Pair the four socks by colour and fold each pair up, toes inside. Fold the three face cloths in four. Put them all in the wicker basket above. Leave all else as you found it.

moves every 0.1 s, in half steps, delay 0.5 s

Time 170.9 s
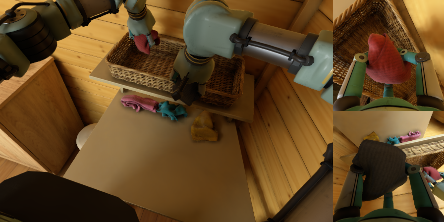C552 R523592352503592539444469577016t500479646i513507647m488506647e572532280 L489604421514589544538454580025t500525646i515492646m483490646e428561348

L491532502
L491526502
L492524498
L493522496
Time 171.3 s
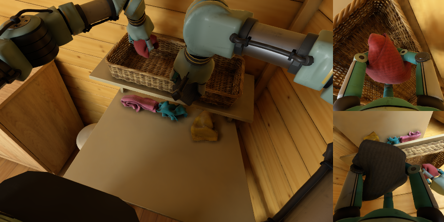C552 R523592352503592539444470577016t500479646i513507647m488506647e572532280 L488610423513589544538454580025t500525646i515492646m483490646e428564348

L493520494
L493518492
L491518492
L492518490
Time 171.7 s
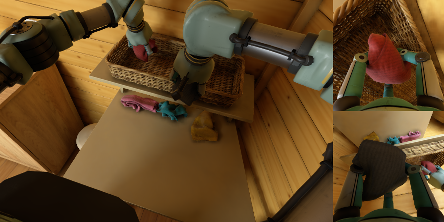C552 R523592352503592539444470577016t500479646i513507647m488506647e572532280 L487616424514588545538453580025t500525646i515492646m483490646e427568348

L492516490
L494514490
L496512491
L495510493
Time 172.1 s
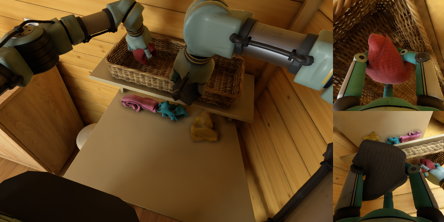C552 R523592352503592539444470577016t500479646i513507647m488506647e572532280 L486620424514588545538453580025t500525646i515492646m483490646e426571349

L495506493
L495504493
hold
hold
